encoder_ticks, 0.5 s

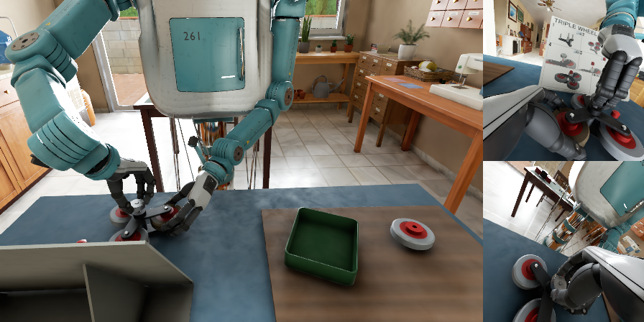R joints 59 26 -73 58 96 -93 -120, 423 -186 85, 0 0 -100, -85 52 0, 23, tips 15 28 124, 23 66 125, 6 66 125. L joints 9 -3 -42 71 -4 -14 73, 410 -125 28, 10 -82 -57, -99 -12 0, 73, tips 15 1 125, 24 -86 126, 6 -88 125. Torso joints 415. Base. Camera 904 -17 437, -87 12 -48, 14 99 -1
2725,2339,1213,2710,3143,986,677,23,15,28,124,23,66,125,6,66,125,2146,2016,1566,2854,2007,1890,2881,73,15,1,125,24,-86,126,6,-88,125,415,0,0,2048

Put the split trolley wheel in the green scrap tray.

2729,2393,1237,2796,3159,975,742,8,14,42,120,22,59,123,6,58,123,2146,2016,1566,2854,2007,1890,2881,58,16,-26,126,23,-73,125,6,-75,124,415,0,0,2048
